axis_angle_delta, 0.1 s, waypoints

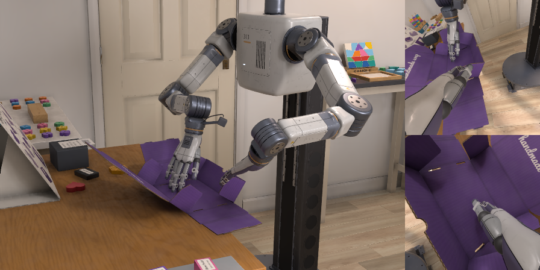R 446 109 850, -34 -13 -93, 88 32 -36, 30, tips 55 104 75, 27 144 97, 4 153 102, -17 142 101, -40 123 85. L 466 436 907, -22 1 -98, -9 100 3, 29, tips 55 -104 75, 27 -143 96, 4 -153 102, -18 -145 98, -39 -121 88. Base. Camera 1378 1544 1493, -53 -80 -28, -83 55 0

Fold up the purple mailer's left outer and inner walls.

right position: -0.4 -0.3 -1.0; rotation: -0.28 0.95 0.15 5.0; gripper: 1.5; thumb: 0.1 0.0 0.0; index: 0.1 0.1 -0.1; middle: 0.3 -1.7 1.6; ring: 0.0 0.3 -0.4; little: 0.0 0.0 0.0
left position: -0.8 3.4 -1.4; rotation: 0.22 -0.43 0.88 4.7; gripper: 3.0; thumb: 0.0 0.0 -0.1; index: 0.0 0.0 0.1; middle: 0.0 0.0 0.0; ring: 0.0 0.0 0.0; little: -0.1 -0.2 -0.3
base: 0.0 0.0 0.0
